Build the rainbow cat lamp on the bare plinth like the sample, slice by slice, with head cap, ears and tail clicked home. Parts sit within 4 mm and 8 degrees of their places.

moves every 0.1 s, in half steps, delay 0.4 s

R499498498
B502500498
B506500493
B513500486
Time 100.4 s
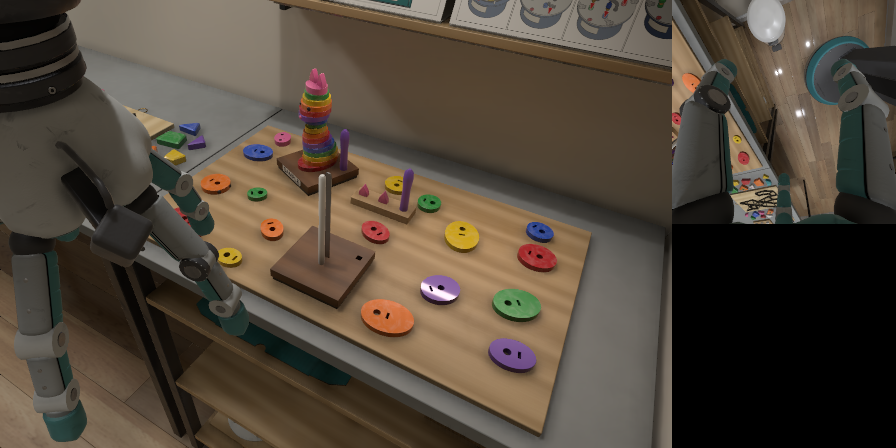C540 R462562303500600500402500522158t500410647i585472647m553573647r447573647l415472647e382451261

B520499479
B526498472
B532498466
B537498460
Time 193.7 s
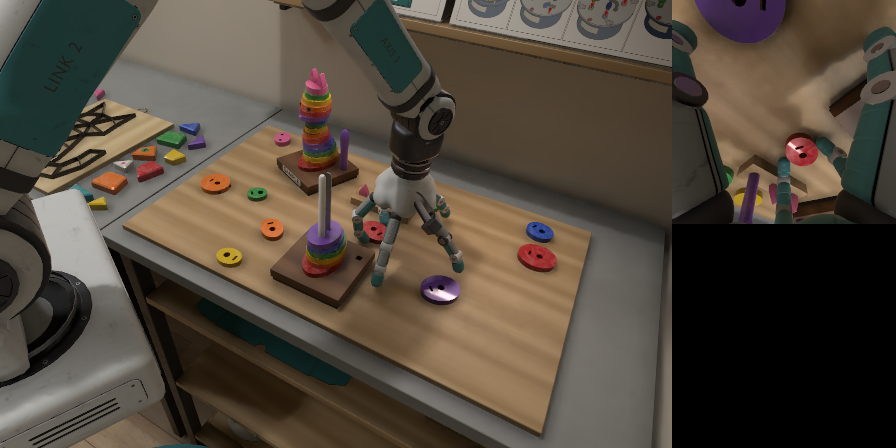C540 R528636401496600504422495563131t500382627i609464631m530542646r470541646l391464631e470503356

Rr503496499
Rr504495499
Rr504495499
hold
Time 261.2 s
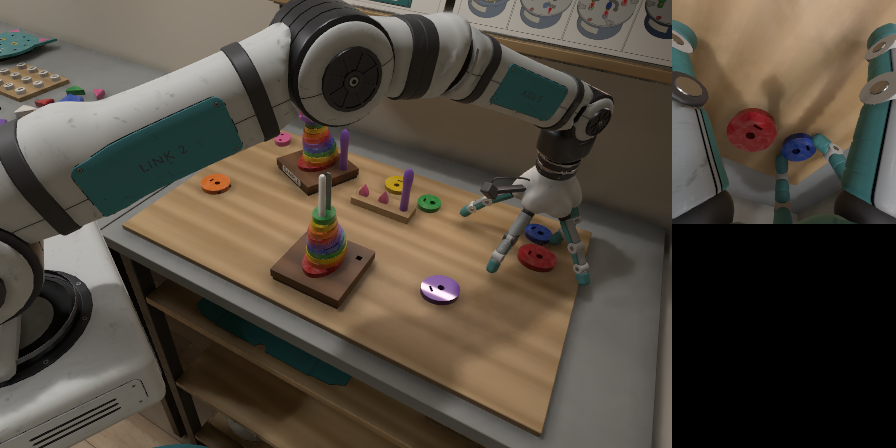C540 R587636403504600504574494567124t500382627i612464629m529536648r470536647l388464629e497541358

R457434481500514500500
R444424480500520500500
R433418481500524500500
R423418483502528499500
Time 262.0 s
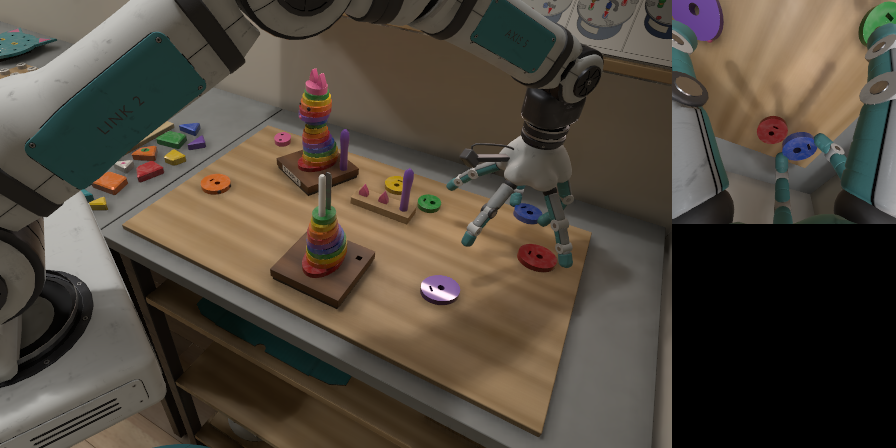C540 R574618398505600503583494556123t500382627i612464629m530537648r472533646l388464629e486517353

R411438490500536500500
R409440491500536500500
R407444490500536500500
R404456489500534500500
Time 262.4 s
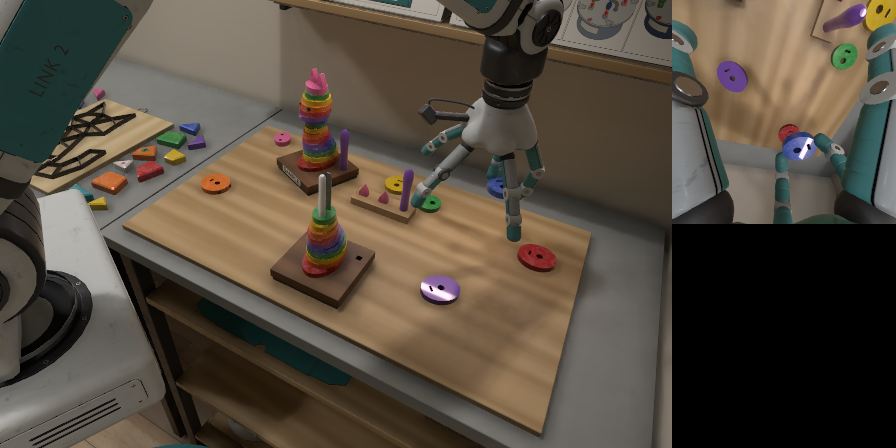C540 R556602395507600503594492534123t500382627i612464629m530537648r472533646l388464629e470499348

R398466485500534500500
R395470484500532500500
R394472482500530500500
R398474480500528500500
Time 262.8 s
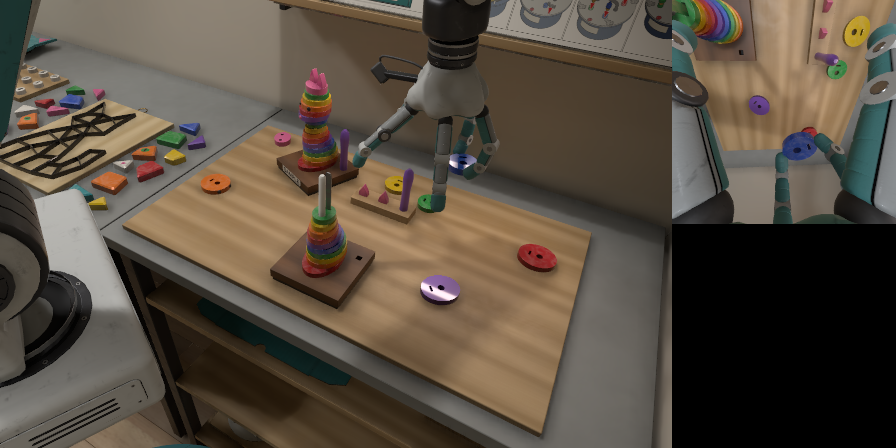C540 R536590394509600501599491507123t500382627i612464629m530537648r472533646l388464629e452488341

R403476482498524501500
R413480485498520501500
R427484487501514502500
R445490489501510502500
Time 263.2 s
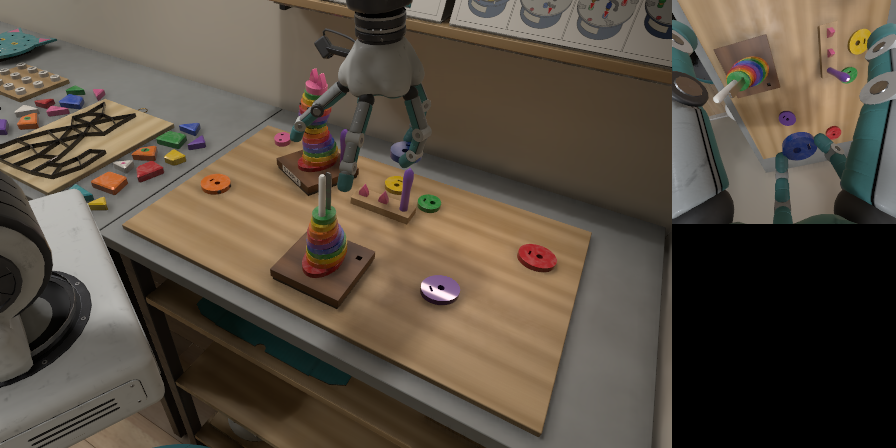C540 R514583391510600499598490483123t500382627i612464629m530537648r472533646l388464629e435482331

R459496491
R478500494
R494500496
hold
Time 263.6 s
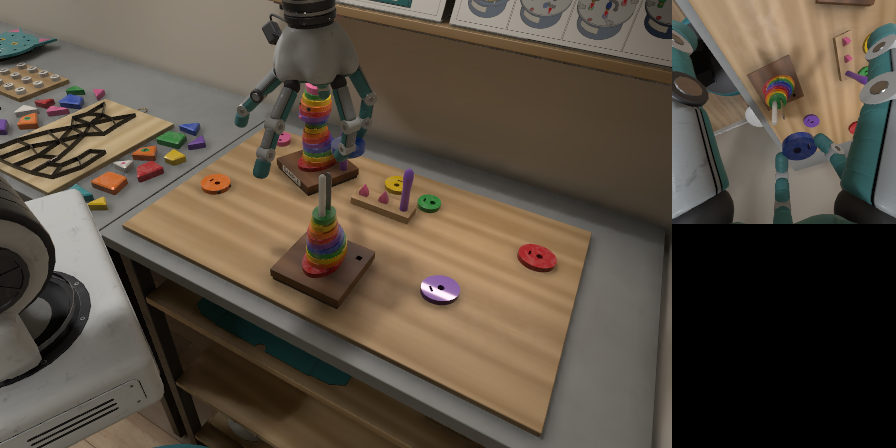C540 R494579388510599497594489468123t500382627i612464629m530537648r472533646l388464629e422480321

hold
R501498497500502500500
R501500497500500500500
R497512493504488498500
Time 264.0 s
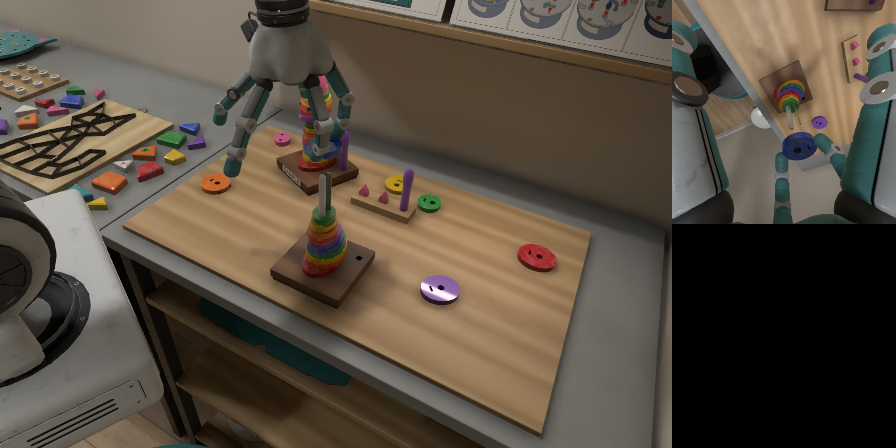C540 R489579387510599497594490466123t500382627i612464629m530537648r472533646l388464629e419480318

R495524489506480498500
R495526489506486498500
R498526494
R501524497501498502500
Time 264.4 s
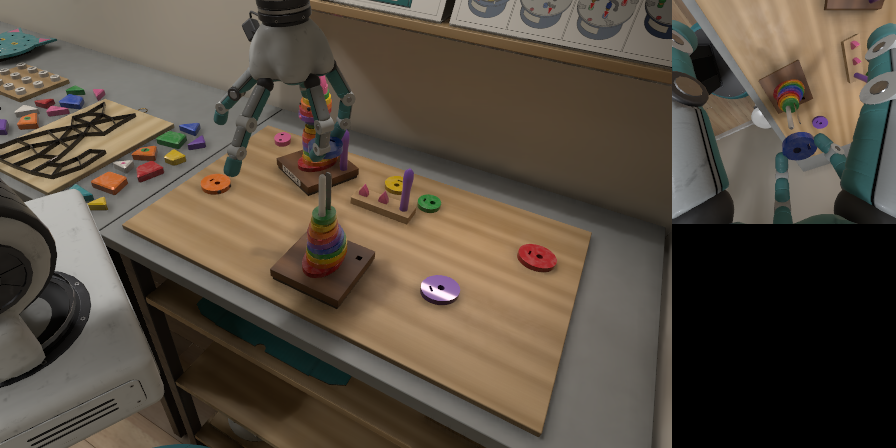C540 R489579387509599497593490466123t500382627i612464629m530537648r472533646l388464629e419480318

R502520499
R501516497500500500500
R499514498
R499514498
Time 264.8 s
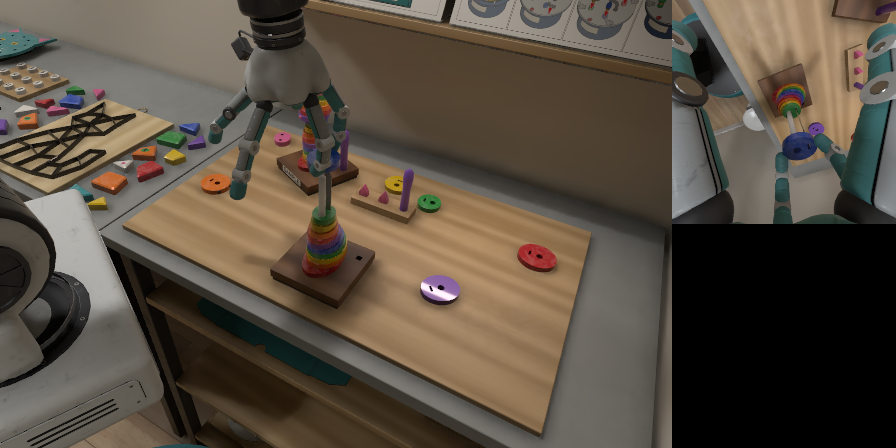C540 R488584385511599501596490475123t500382627i612464629m530537648r472533646l388464629e418480317

R499518498
R501532497
R501546497
R501550497
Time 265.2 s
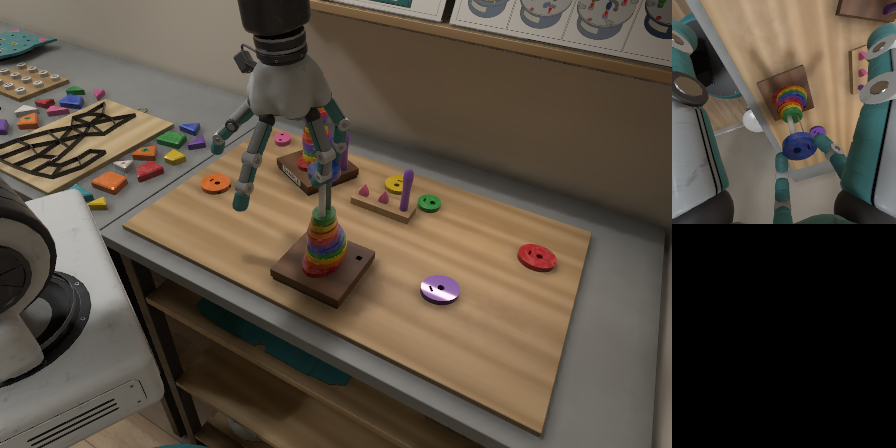C540 R488589385510599501596490475123t500382627i612464629m530537648r472533646l388464629e420480319

R499544498
R499534498
R499524498
R501516497
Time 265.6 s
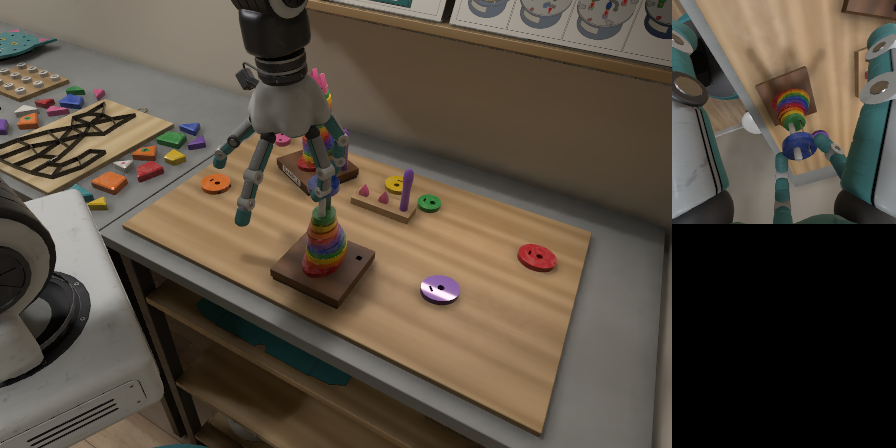C540 R488596385510599501596490475123t500382627i612464629m530537648r472533646l388464629e422480322

R501508497
hold
R499500498
hold
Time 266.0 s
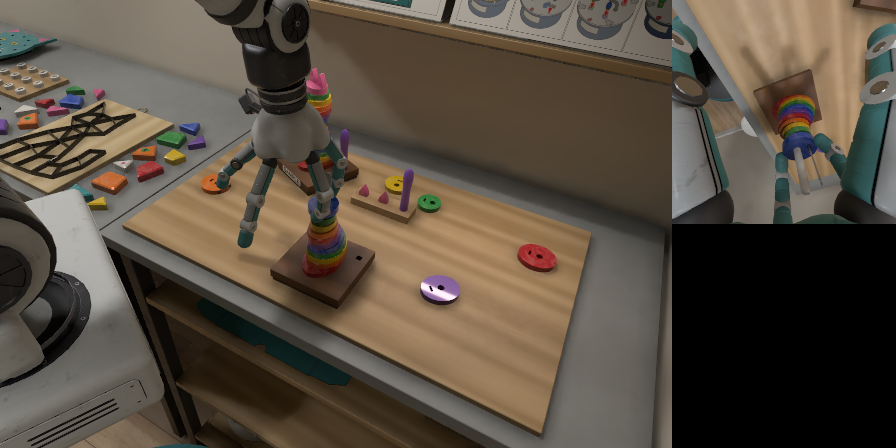C540 R488604385510599501596490475123t500382627i612464629m530537648r472533646l388464629e426480326

hold
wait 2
R501500497
hold
hold
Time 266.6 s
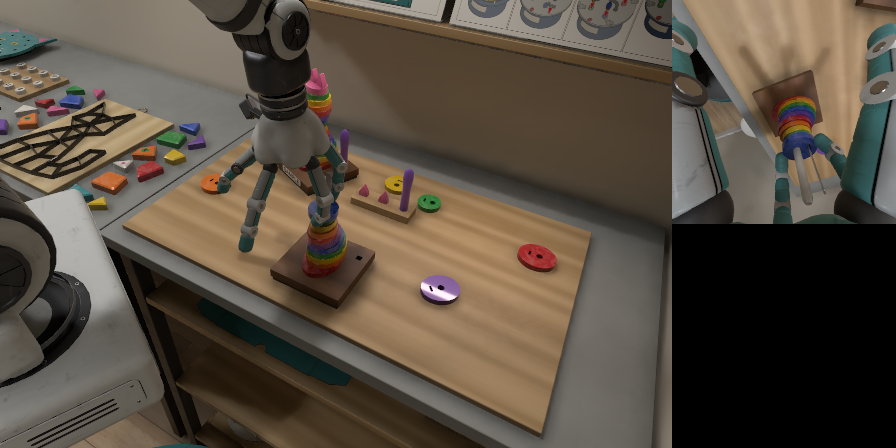C540 R488605385510599501596490475123t500382627i612464629m530537648r472533646l388464629e427480326

Rt500501501m506509500r494508500
Rt500514511m507510500r493509501
Rt500517513m508510500r493510501
Rt500517512m507509499r493510500
Rt500519510m501503499r496509500
